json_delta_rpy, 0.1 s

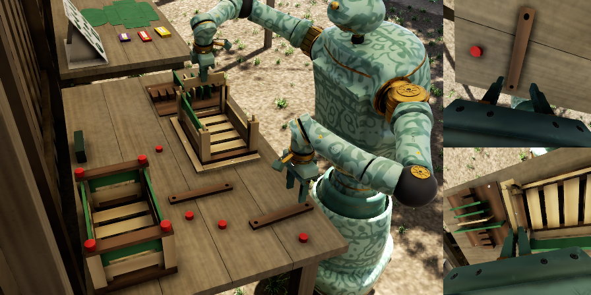R 514 -317 179, -3 -19 -98, -1 98 -19, 7. L 417 239 66, 0 0 -100, 6 -100 0, 54. Base. Camera 918 1012 869, -27 -76 -59, -94 34 0

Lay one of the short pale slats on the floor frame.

{"right": {"position": {"x": 1.6, "y": -0.3, "z": -0.9}, "rotation": {"roll": -0.2, "pitch": -0.4, "yaw": 0.0}, "grip": 0.00}}
